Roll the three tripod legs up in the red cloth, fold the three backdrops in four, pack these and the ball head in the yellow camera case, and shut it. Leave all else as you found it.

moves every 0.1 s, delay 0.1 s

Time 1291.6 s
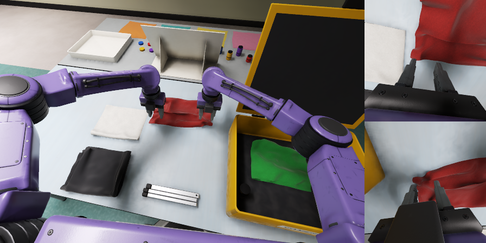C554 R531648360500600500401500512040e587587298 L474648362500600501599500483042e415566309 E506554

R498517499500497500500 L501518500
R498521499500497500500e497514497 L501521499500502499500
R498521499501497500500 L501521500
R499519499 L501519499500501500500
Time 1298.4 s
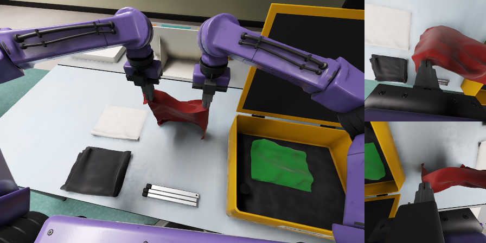C554 R523600336500600500401500517002e595559295 L477600344501600500598499481002e408542298 E506554

R495481467 L495481468e486493485
R494482465500501500500 L495482466
R493483463e506486492 L494483465
R493485462 L494485463
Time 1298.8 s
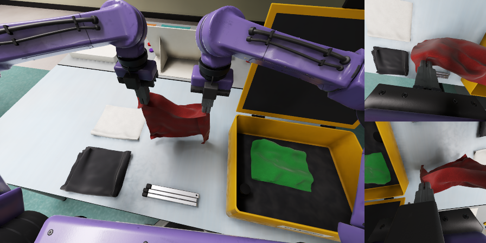C554 R521593325500600500402500518002e597553292 L475594334501600500598499481002e403540292 E506554

R493487461 L493487461
R493488460 L493489460
R493491459 L492491459
R493493461499501500500e502489494 L493493460
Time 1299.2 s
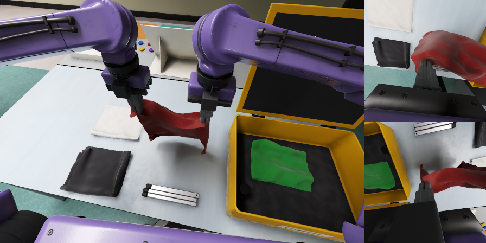C554 R519589313500600500402499518002e599548289 L473589322501600500598499481002e398537286 E506554

R494495464 L493495464
R495497473 L495498471
R497499481 L497499480
R498500490 L498500489
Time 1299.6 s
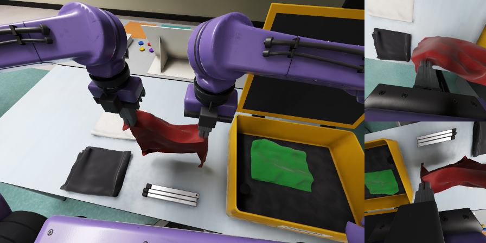C554 R517587302500600500402500519002e599544288 L471587310501600500598499481002e393537280 E506554

hold
hold
hold
hold
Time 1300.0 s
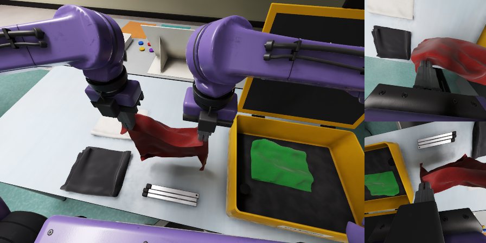C554 R517587300500600499402500519002e599544287 L470588308501600499598499481002e392537278 E506554

hold
hold
hold
hold
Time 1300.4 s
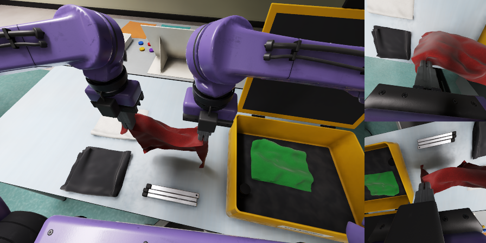C554 R517587300499600499402500519002e599544287 L470588308501600499598499481002e392537278 E506554

hold
hold
hold
hold
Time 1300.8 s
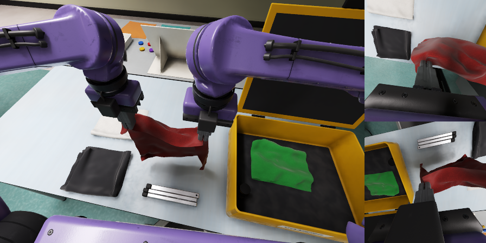C554 R517587300499600499402500519002e599544287 L470588308501600499598499481002e392537278 E506554

hold
hold
hold
hold
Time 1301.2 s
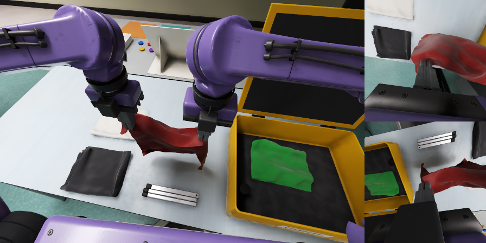C554 R517587300499600499402500519002e599544287 L470588308501600499598499481002e392537278 E506554

hold
hold
hold
hold
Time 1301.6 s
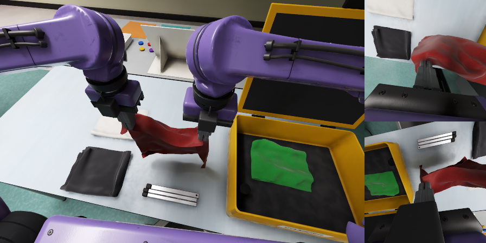C554 R517587300499600499402500519002e599544287 L470588308501600499598499481002e392537278 E506554

hold
hold
hold
hold
